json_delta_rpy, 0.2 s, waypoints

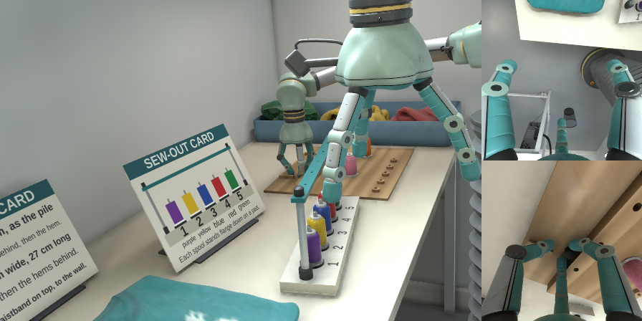R 465 -563 26, 0 0 -100, -85 53 0, 28, tips 0 -22 146, 19 11 146, -19 11 147. L 554 318 321, 0 0 -100, 0 -100 0, 142, tips 0 82 147, 71 -41 147, -71 -41 147. Camera 753 822 506, -9 -95 -29, -99 12 -11

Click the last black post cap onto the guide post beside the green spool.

{"right": {"position": {"x": -0.3, "y": -0.3, "z": -0.9}, "rotation": {"roll": -0.1, "pitch": 0.0, "yaw": 0.0}, "grip": 0.21, "thumb": {"thumb_x": 0.0, "thumb_y": 0.7, "thumb_z": -0.4}, "index": {"index_x": -0.3, "index_y": -0.7, "index_z": -0.4}, "middle": {"middle_x": -0.9, "middle_y": 1.1, "middle_z": 0.0}}, "left": {"position": {"x": 0.0, "y": -0.1, "z": 0.0}, "rotation": {"roll": 0.0, "pitch": 0.0, "yaw": 0.1}}}
